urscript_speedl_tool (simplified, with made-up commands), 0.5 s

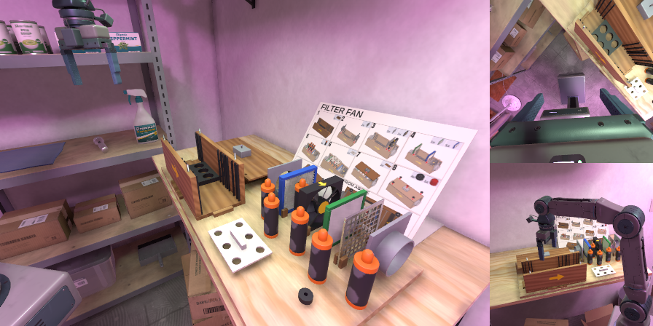R -392 40 631, 0 100 0, 99 0 -17, 110. Base. Camera 416, -2 42 91, 100 4 0

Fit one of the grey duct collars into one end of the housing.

speedl(in_tool([0.000, 0.003, -0.001, 0.00, 0.00, 0.00]), a=5)
rq_move(0)
set_base([0.038, -0.002, -0.226])
